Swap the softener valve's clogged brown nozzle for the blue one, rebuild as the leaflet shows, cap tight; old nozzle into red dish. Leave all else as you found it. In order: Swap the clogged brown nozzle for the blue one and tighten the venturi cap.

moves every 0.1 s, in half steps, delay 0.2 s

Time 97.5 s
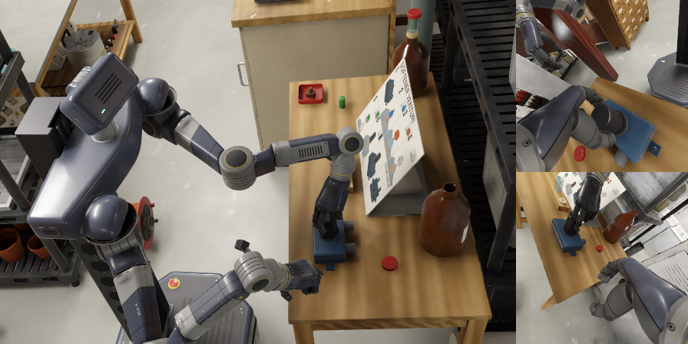C548 R490823440500600500583500555049t515514624i524579625m506579625r490540566l478539560e410810394 L511839506500600500544500590060t515491625i524416626m506415625r490460561l479460555e455787512

L498500502498394500500r500500502
L499500504500394500500r500500502l501500502e417492445
L498500502502394500500r500500501
L498498500500394500500e405500455
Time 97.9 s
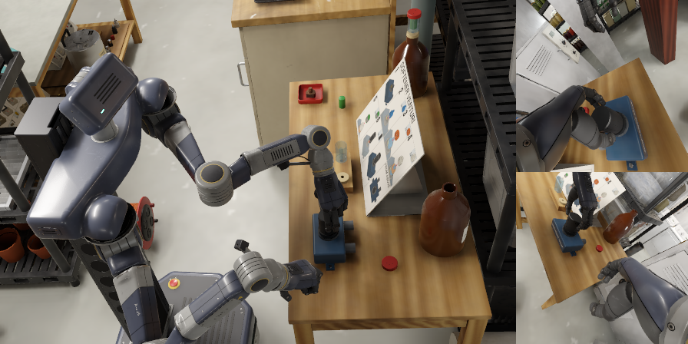C548 R489823440500600500583500555049t515514624i524579625m506579625r490540566l478539560e410810394 L511839505500600500456500590059t515490625i524416626m506417625r490459565l478461558e435785496

L498498502500394498500
L498498502502402498500e417490474
L500496502502414500500
L500496500502422500500
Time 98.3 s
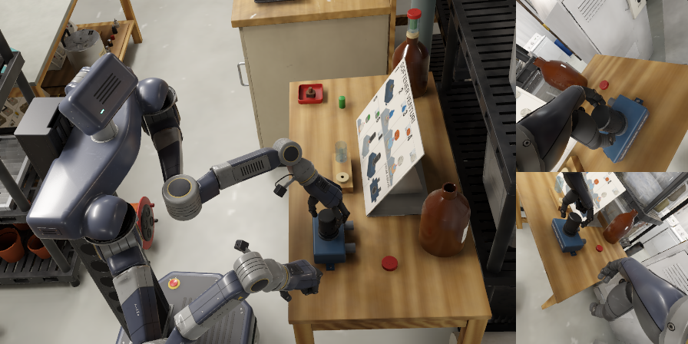C548 R489823440500600500583500555049t515514624i524579625m506579625r490540566l478539560e410810394 L510839506500600499408500540059t515490625i524416626m506417625r490460566l479461559e420785490

L500498500502424500500
L500498498502424498500
L500500500500422500500e499532504
L500500500500418500500
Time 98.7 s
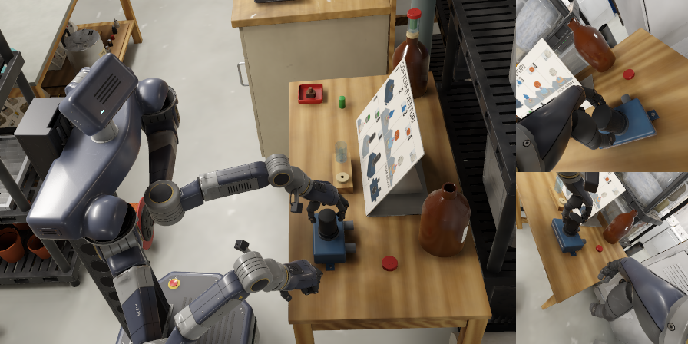C548 R489823440500600500583500555049t515514624i524579625m506579625r490540566l478539560e410810394 L510838506500600500403500475059t515490625i524416626m506417625r490460566l479461559e408788487

L500498502500412500500m500501500
L501500504500406500500t500495500i500504500m500505500
L500500502500398500500
L498500502500392500500i500505500m500505500
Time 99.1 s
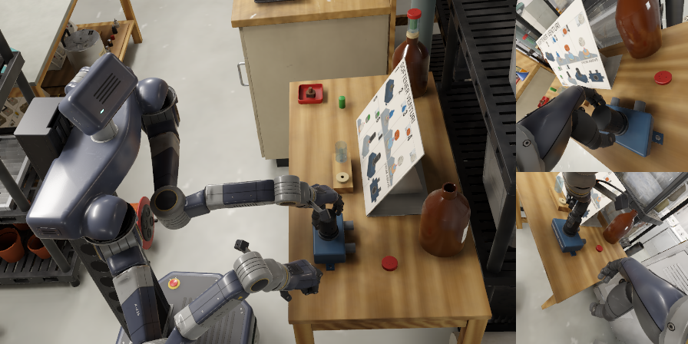C548 R489823440500600500583500555049t515514624i524579625m506579625r490540566l478539560e410810394 L511838505500600500438500421057t515489625i524417626m506418625r490460566l479461559e415794490

L498498502498392500500t500496500i500505500m500505500e615464542
L499498504498420500500t500496500i500506500m500505500
L499496504498464500500t500496500i500506500m500501500
Lt500501500i500506500
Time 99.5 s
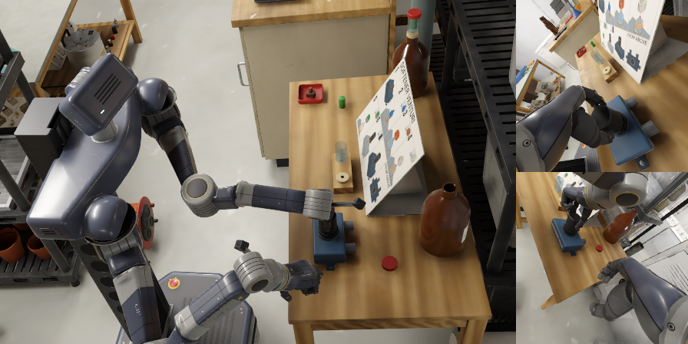C548 R490823440500600500583500555049t515514624i524579625m506579625r490540566l478539560e410810394 L511839505501600501502501400047t515485625i524423626m506423625r490460566l479461559e431791495

Lt501491499i499504499m500505499r500500499
L498498500498528500500t502476495i498511497m499512497r500500497l500500498
L498500500498570502500t503463489i497517495m499517494e427524468
L496498501500598500500t503463488i498518495m500517494r500500497l501500497e403528462
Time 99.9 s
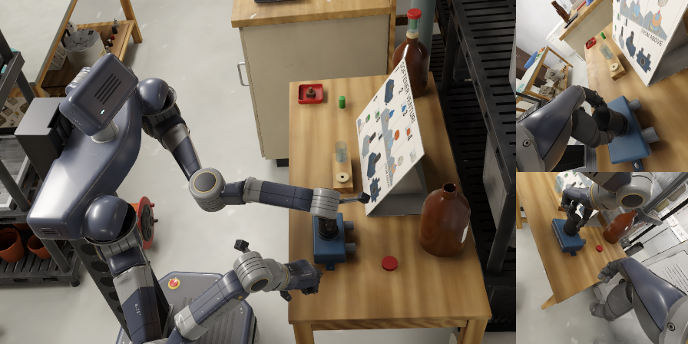C548 R489823440500600500583500555049t515514624i524579625m506579625r490540566l478539560e410810394 L511838506500600500508500400044t515484625i524426626m506425625r490460566l479461559e436789497

L496498501500606500500t503463488i498520495m500519494r500500497
L496498501500604498500r500500497l501499498e416510478
L498498502500600498500t502464488r500500497l500500498
L498498502500594498500r500500497l500500498
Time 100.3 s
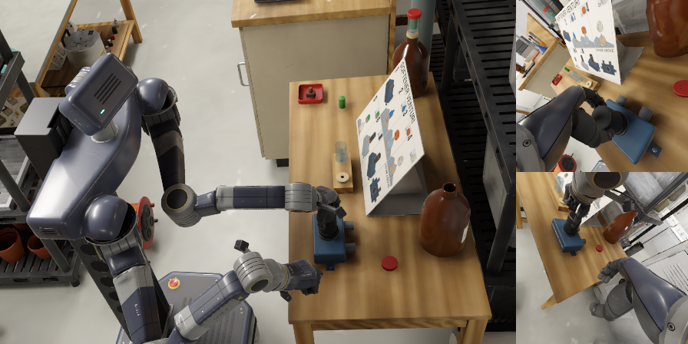C548 R489823440500600500583500555049t515514624i524579625m506579625r490540566l478539560e410810394 L511839505500600499434499425041t516482624i525426625m505426625r490460561l479460555e414794490

L496498503502586498500e478466491
L496498503502582498500t501464488r500499497l500499498e497468494
L498498502500580500500
L498498502500578500500
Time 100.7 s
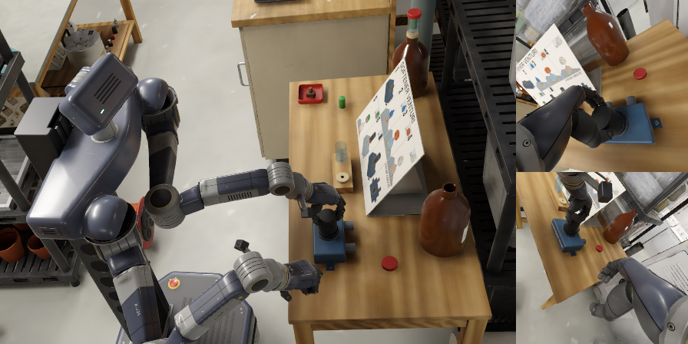C548 R489823440500600500583500555049t515514624i524579625m506579625r490540566l478539560e410810394 L511839505500600500403500474041t516481624i525426625m505425625r490460559l479460553e408790488

L496498503498580500500r499499499l500499499
L496498503498588500500
L498498502500598500500
L498498502500604500500r500498499e596492535
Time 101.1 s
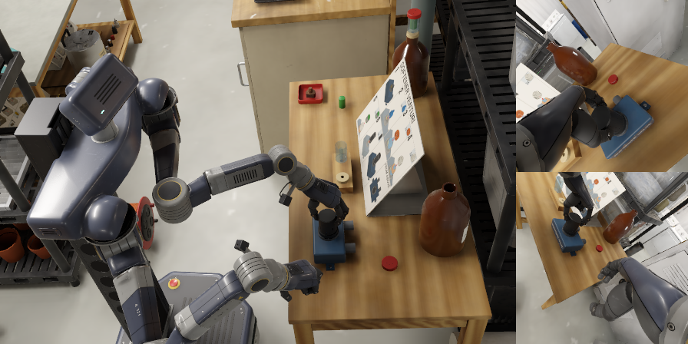C548 R489823440500600500583500555049t515514624i524579625m506579625r490540566l478539560e410810394 L511839505500600500406500533041t515481624i525426625m505425625r490459557l478459551e414785488

L499498504498606500500
L499498504498608500500
L498498502498608500500e589506558
L496498503498608502500
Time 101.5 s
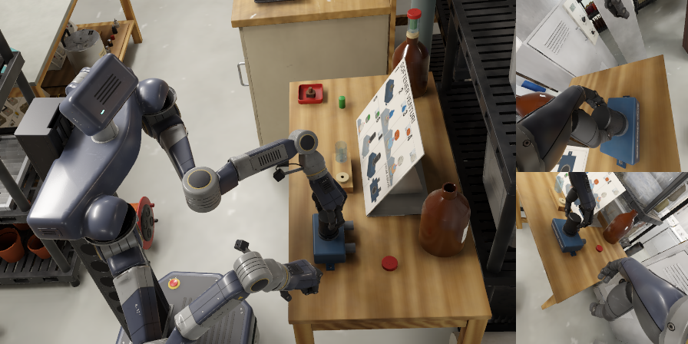C548 R489823440500600500583500555049t515514624i524579625m506579625r490540566l478539560e410810394 L511839505501600501464499593041t517482624i524426625m505426625r490457556l478458551e437786497

L497498505498606502500t497464488i498521495e574504564
L497498505498572500500
L497498505500530500500t488465488
Lt483465488i499522494m502516494
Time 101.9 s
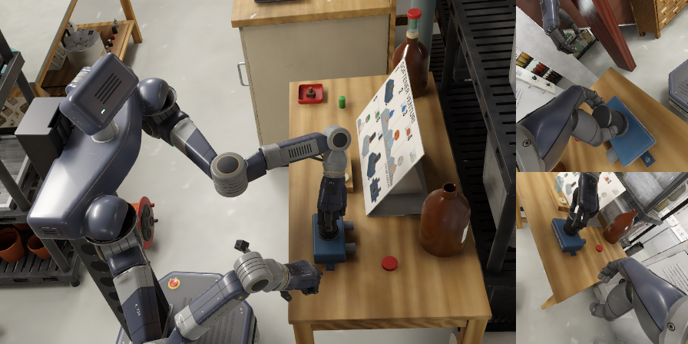C548 R489823440500600500583500555049t515514624i524579625m506579625r490540566l478539560e409810394 L511839505500600500529500596039t527480624i523426626m504428625r490457556l478458551e449786507

Lt482466488
Lt487469491i498518496m503515495
Lt495488498i499507499m501506498
Lt501501500i500499500m500501500
Lt500502500i500498500m500499500
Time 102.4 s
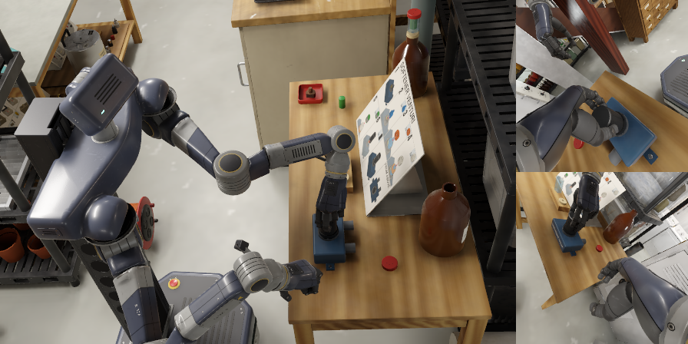C548 R489823440500600500583500555049t515514624i524579625m506579625r490540566l478539560e410810394 L511839505500600500534500594038t527480624i524427626m503428625r490457556l478458551e451786508

Lt500503500i500497500m500497500
Lt499504500i500496500m500497500
Lt495510500i499491500m501490500r500502504l500502502
Lt491512500i499489499m502485499r500501503l501503503
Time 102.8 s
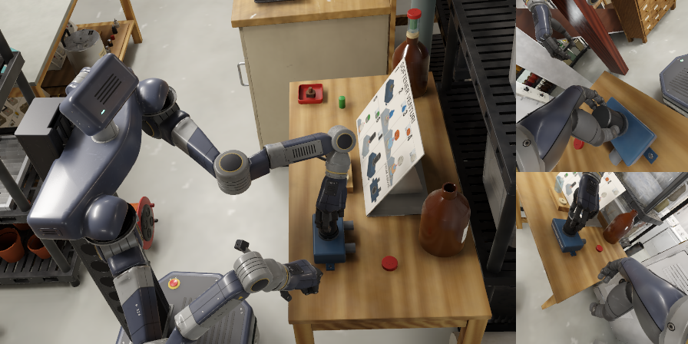C548 R489823440500600500583500555049t515514624i524579625m506579625r490540566l478539560e410810394 L511839505500600500535500594045t528483624i524423626m502424625r490457556l478458551e451786509

Lt490508500i499493499m503489499r500502507l501502505
Lt493504500i500497500m503497500r500500504
L498498502t496501500r500500504l500500503
L498492502498498500500t498509500i500491500m501493500r500500502
